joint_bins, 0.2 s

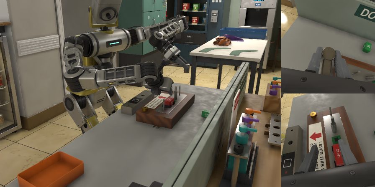R joints 70 40 -61 75 -60 82 -70, 506 -112 109, -15 78 -61, 98 18 -1, 46. L joints 110 34 -104 126 -128 96 109, 475 139 166, 75 24 -61, 30 -95 0, 27. Torso joints 311. Base. Camera 1082 -1039 493, -57 75 -34, 79 61 0

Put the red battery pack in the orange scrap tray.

128 118 127 107 126 131 116 106 128 128 128 128 128 128 128 1 128 128 128 128
